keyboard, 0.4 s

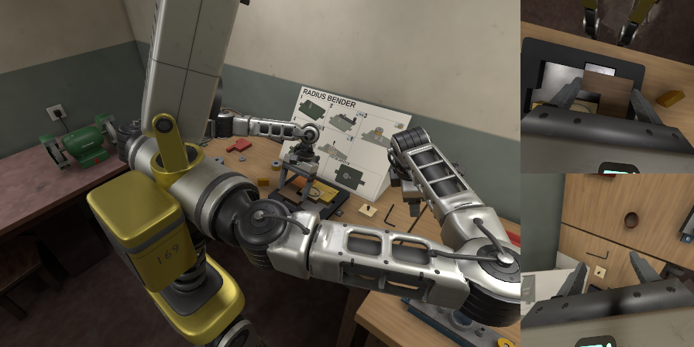R 353 518 528, 35 91 21, -20 29 -94, 78. L 69 666 735, -29 91 -30, -73 0 69, 88. Base. Camera 702, -4 62 78, 100 6 0

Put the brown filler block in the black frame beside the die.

L> z10
